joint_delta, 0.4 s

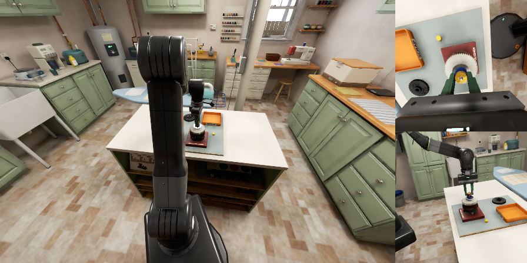R joints 22 35 79 0 66 -78, 512 -251 169, 0 0 -100, -83 56 0, 28. Torso joints 481. Camera -90 -30 669, 70 -26 -67, -35 -94 0

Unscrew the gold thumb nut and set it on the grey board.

R501500497504503081472
